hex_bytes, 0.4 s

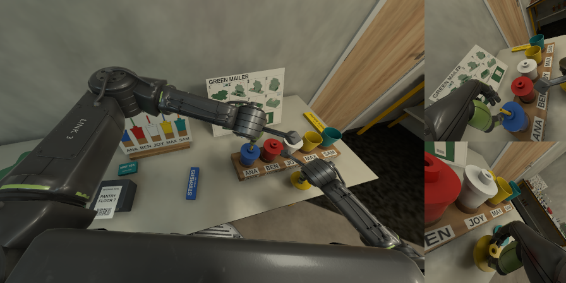R 380 572 224, 7 99 -10, 77 1 64, 22, tips 15 26 124, 24 63 124, 6 63 125, -10 42 58, -22 41 52. L 154 417 314, 8 100 4, -45 7 -89, 23, tips 15 -28 124, 24 -66 126, 7 -66 125, -10 -41 65, -22 -39 59. Base. Head 3 54. Camera 633, 0 81 59, 100 0 0

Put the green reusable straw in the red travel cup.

75AAB147185E7F564DF228008008007F67EE8068057F48087FA8067F37FD80D7F24FD8885D37F67F571FC288008008008007F2800800800800800800800800800800800800800800800
